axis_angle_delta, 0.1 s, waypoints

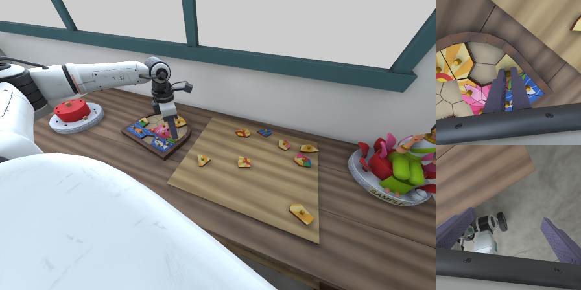R 320 -366 184, 0 0 -100, -42 -91 0, 128. L 423 473 39, 0 0 -100, -53 -85 0, 10. Base. Head 36 47. Camera 135 46 495, 55 40 -73, 58 -81 0

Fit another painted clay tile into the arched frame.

right position: 0.0 0.0 0.0; rotation: 0.01 0.08 1.00 0.9
left position: 0.1 0.0 -0.1; rotation: -0.99 0.10 0.12 0.1; gripper: 2.4
base: 0.0 0.0 0.0
head: -0.8 0.1
